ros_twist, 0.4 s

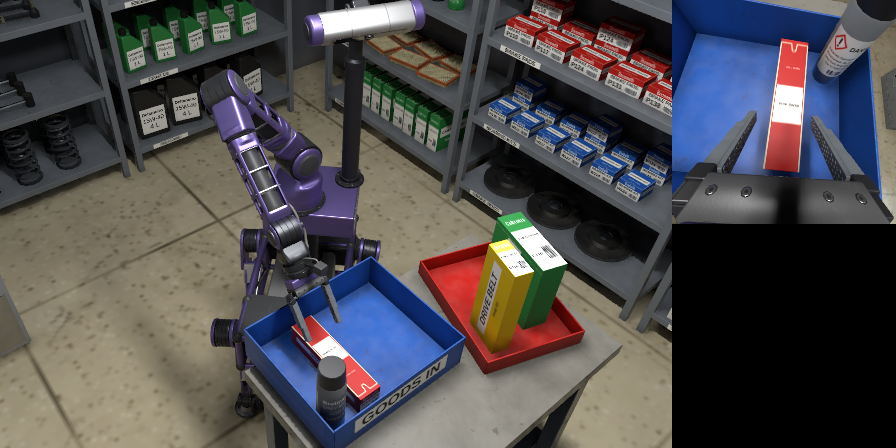R 516 130 108, 42 41 -81, 73 -68 3, 80. Camera 1466 238 1306, -74 -6 -67, -11 99 2

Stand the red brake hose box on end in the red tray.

twist: {linear: {x: 0.004, y: -0.029, z: -0.013}, angular: {x: 0.07, y: 0.04, z: -0.07}}
gripper: {position: 0.080}
